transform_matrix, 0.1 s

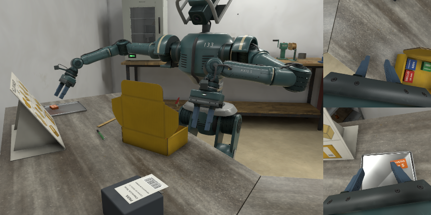R 425 -706 96, 57 -16 -80, -28 -96 -1, 72. L 505 221 131, 38 -1 -92, 0 -100 0, 40. Base. Camera 1287 605 466, -78 -55 -30, -57 82 -1
right matrix: 0.771 -0.279 0.573 0.425 -0.232 -0.960 -0.156 -0.706 0.593 -0.013 -0.805 0.096; gripper: 0.072
left matrix: 0.924 -0.004 0.383 0.505 -0.002 -1.000 -0.006 0.221 0.383 0.005 -0.924 0.131; gripper: 0.040
base: 0.000 0.000 0.000

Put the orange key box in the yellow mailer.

right matrix: 0.756 -0.295 0.585 0.423 -0.242 -0.955 -0.170 -0.760 0.609 -0.013 -0.793 0.094
left matrix: 0.924 -0.004 0.383 0.505 -0.002 -1.000 -0.005 0.222 0.383 0.004 -0.924 0.131
